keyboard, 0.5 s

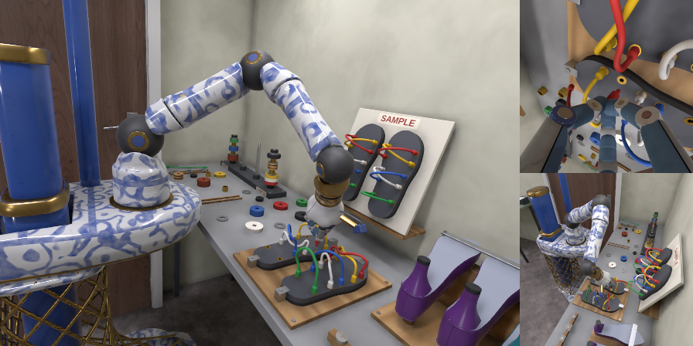R 192 359 676, 11 87 49, -94 25 -23, 0, tips 0 -6 148, 2 3 145, -7 7 148. Base. Camera 451, 3 29 96, 100 -9 0

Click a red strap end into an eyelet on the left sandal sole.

> d3 f15 s6 i5 l3 z58
